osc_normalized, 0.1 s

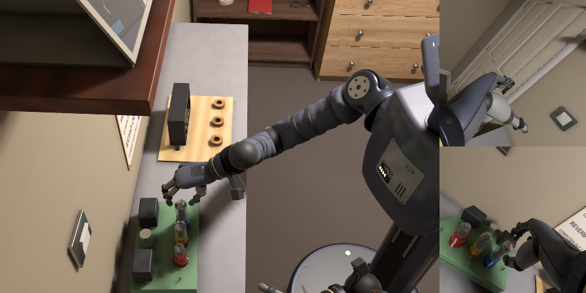R 612 -196 166, 30 -8 -95, 92 -25 32, 43, tips 15 18 124, 24 76 125, 6 76 125, -10 41 66, -21 39 59. L 575 201 315, 84 -54 -2, -53 -84 -13, 96, tips 15 12 123, 21 -106 124, 4 -106 125, -13 -107 122, -28 -104 102. Camera 760 470 1156, -24 -61 -75, -94 35 0

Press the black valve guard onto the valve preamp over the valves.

[-0.021, -0.073, 0.047, 0.016, 0.000, -0.007, 0.07, -0.002, -0.011, 0.000, 0.000, 0.015, 0.000, 0.000, 0.012, 0.000, 0.000, 0.000, 0.000, 0.000, 0.000, 0.000, 0.000, 0.000, 0.000, 0.000, 0.000, 0.000, -1.00, 0.000, 0.000, 0.000, 0.000, 0.000, 0.000, 0.000, 0.000, 0.000, 0.000, 0.000, 0.000, 0.000, 0.000, 0.000]
